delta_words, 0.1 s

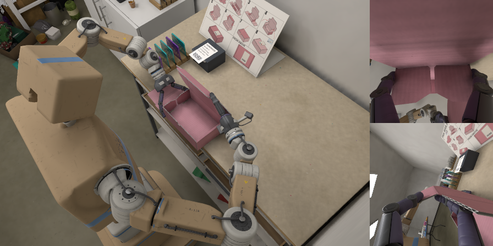R 11 896 659, -38 -7 92, 22 96 16, 22, tips 0 -25 144, 0 14 142. L -146 1100 786, 45 67 -59, 80 -1 60, 126, tips 0 84 140, 0 -79 143. Base. Camera 1968, -9 84 53, 99 11 0

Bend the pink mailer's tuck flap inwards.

R left 3 down 9 near 3 tipaway 9 cw 5 tipright 8 close 1t500502500i500505502 L right 0 cw 1t500483507i500526508 B500500500
